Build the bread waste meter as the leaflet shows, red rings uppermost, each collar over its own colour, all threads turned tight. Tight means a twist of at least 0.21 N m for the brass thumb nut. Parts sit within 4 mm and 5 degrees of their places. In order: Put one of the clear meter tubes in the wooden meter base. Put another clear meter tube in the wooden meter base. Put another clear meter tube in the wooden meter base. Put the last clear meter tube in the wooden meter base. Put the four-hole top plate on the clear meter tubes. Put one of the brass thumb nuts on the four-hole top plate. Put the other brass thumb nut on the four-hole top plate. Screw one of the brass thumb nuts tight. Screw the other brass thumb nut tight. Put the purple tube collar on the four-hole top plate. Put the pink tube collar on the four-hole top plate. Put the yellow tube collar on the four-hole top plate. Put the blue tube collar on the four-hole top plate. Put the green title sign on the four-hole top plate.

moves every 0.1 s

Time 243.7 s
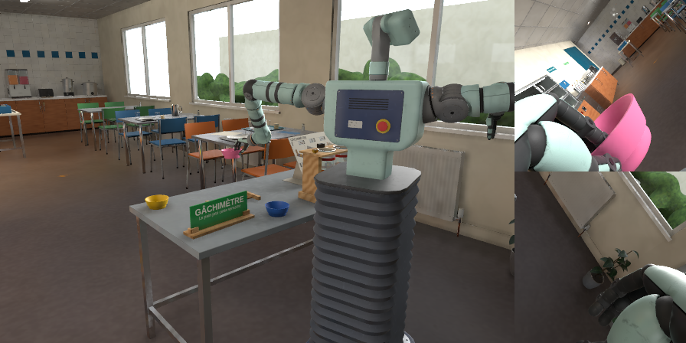C515 R733569632500600500555500583026t513521604i518559605m503559605e729519538 L472606740461588528572548449000t513467604i518456606m505454605e495521670

L549481501499507500500
L551485502500507500500
L551487502500507500500
L550488502499507500500
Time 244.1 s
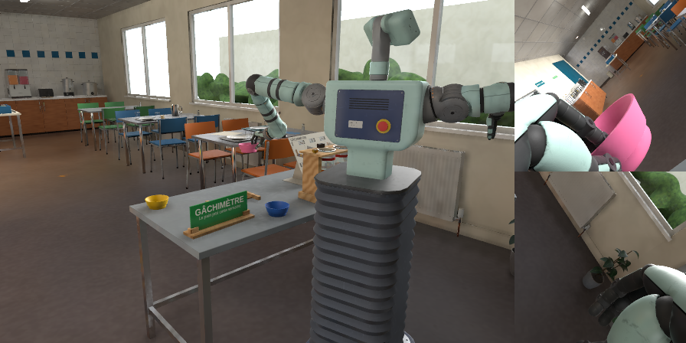C515 R733569632500600500555500583026t513521604i518559605m503559605e729519538 L497598742465588532565547441000t513467604i518456606m505454605e497518672

L550488502499507500500
L551488502500508499500
L552488502500508499500
Re500500501 L551488502500508500500t506467481m499512493e504530508
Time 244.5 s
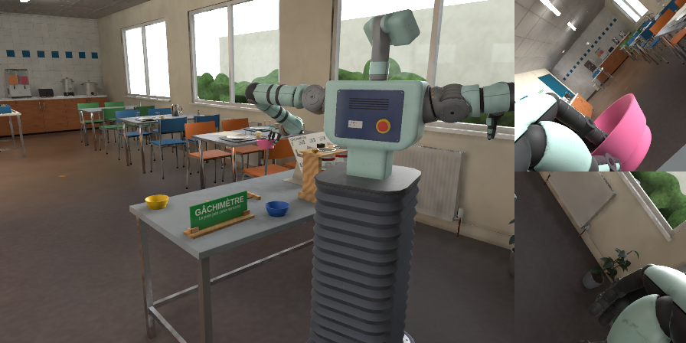C515 R733569632500600500555500583026t513521604i518559605m503559605e729519538 L520594744469589534559546433000t513467604i518456606m505454605e496528673

L551488502500508500500e509531511
L551488501500507499500e511532512
L550487501500507499500
L550488502500508499500
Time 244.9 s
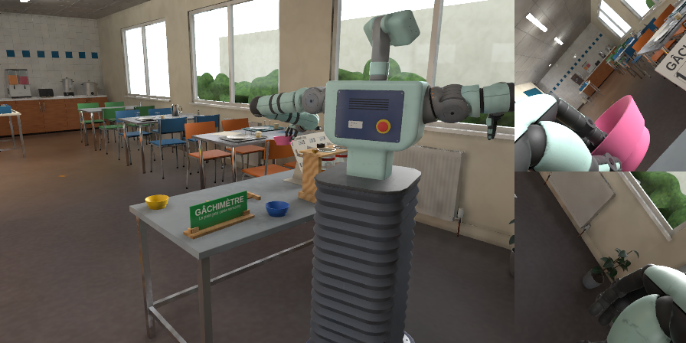C515 R733569632500600500555500583026t513521604i518559605m503559605e729519538 L543589745473589537551546427000t513467604i518455606m503454605e502543679

L550488502500508499500
L550488501500508500500
L550488501501508500500e532523518
L550488502501507499500e535519518
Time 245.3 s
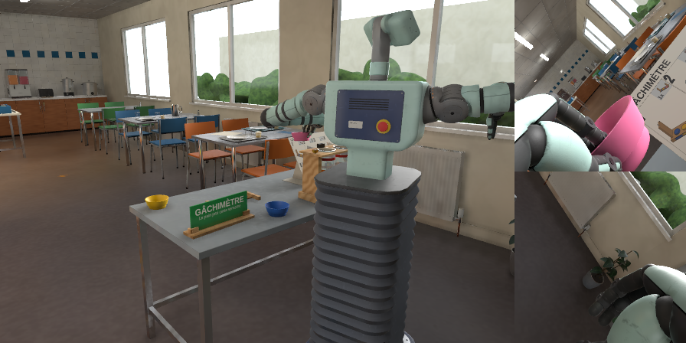C515 R733569632500600500555500583026t513521604i518559605m503559605e729519538 L566584747478589540542545422000t513467604i518455606m503454605e514556687

L550488501500507499500e536517517
L550488501500508499500e538513516
L550488502500508499500e539509516
L549487502500508499500e539504515
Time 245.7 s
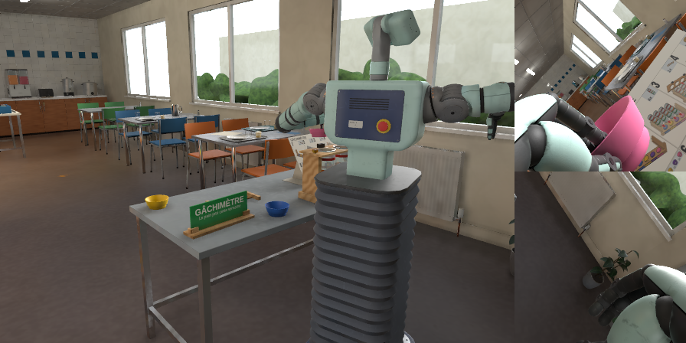C515 R733569632500600500555500583026t513521604i518559605m503559605e729519538 L589579749483589541534545417000t513467604i518455606m503454605e532562695

L549488501500508499500e539501513
L549488501500507499500e540497512
L549488502500507499500
L549488502500508499500
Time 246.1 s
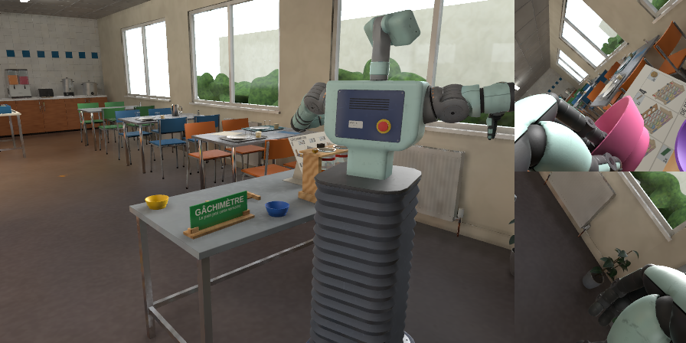C515 R733569632500600500555500583026t513521604i518559605m503559605e729519538 L612575750488590542524544414000t513467604i518455606m503454605e550562701

L549488501500508499500
L548488502500508499500t505467482i498525486e537484507
L546488502500508499500e535481506
L539490502500506499500e530484503
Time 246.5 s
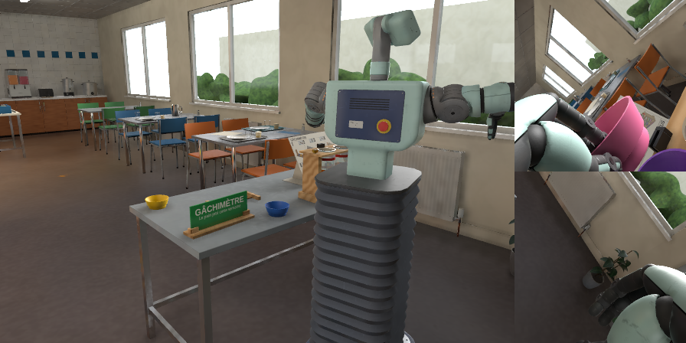C515 R733569632500600500555500583026t513521604i518559605m503559605e729519538 L634570752492590543514544411000t513467604i517455606m503454605e568556704

L530492502500505499500
L515494501
L502497500
L497499500
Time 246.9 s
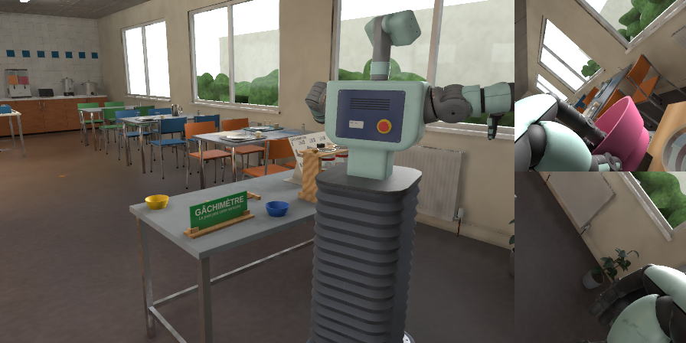C515 R734569632500600500555500583026t513521604i518559605m503559605e729519538 L643568752494590543510543411000t513467605i517455606m503454605e574553704

hold
L498499500500500499500
hold
B504499500
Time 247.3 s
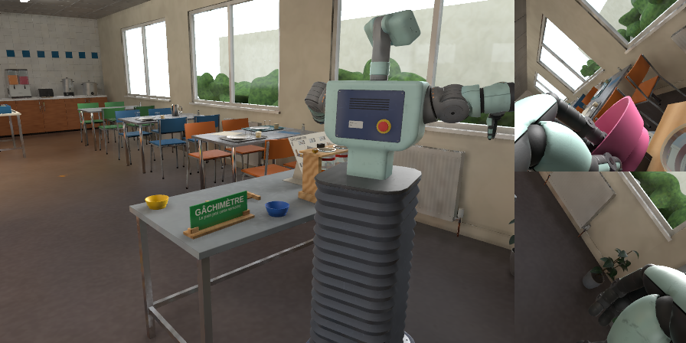C515 R733569632500600500555500583026t513521604i518559605m503559605e729519538 L643568753496590543511543410000t513467605i517455606m503454605e574553704

B516497499
B528494497
B534493497
Lt504468482 B530494498
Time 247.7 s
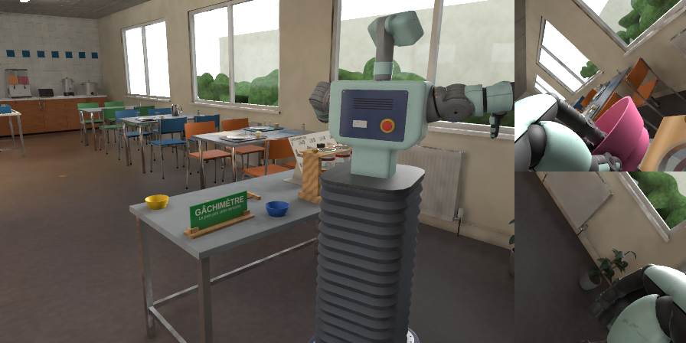C515 R740568638500600500556500583026t513521604i518559605m503559605e736519545 L651568759496590543510543411000t513467605i517455606m503454605e582553712

B517497498
hold
hold
hold
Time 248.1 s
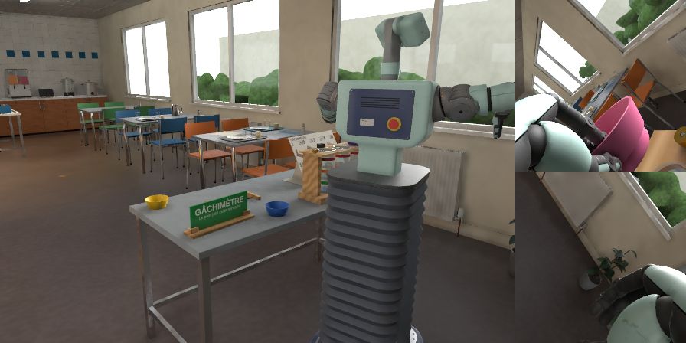C515 R744569641500600500556500583026t513521604i518559605m503559605e738517547 L655568763496590543510543410000t513467604i517455606m503454605e585553715

hold
hold
hold
hold
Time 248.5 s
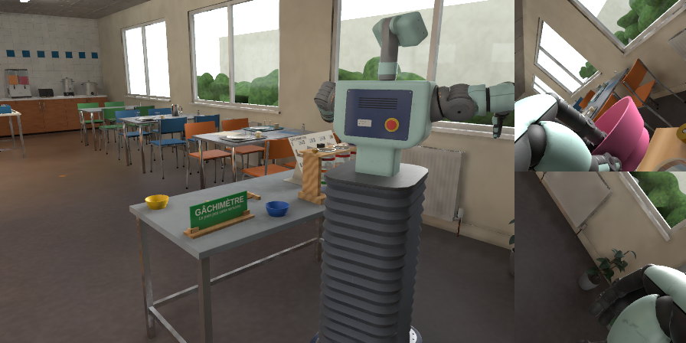C515 R745569641500600500556500583026t513521604i518559605m503559605e739519548 L656568763496590543510543410000t513467604i517455606m503454605e586553715

hold
hold
L494513496501500499500
L496532497502500498500
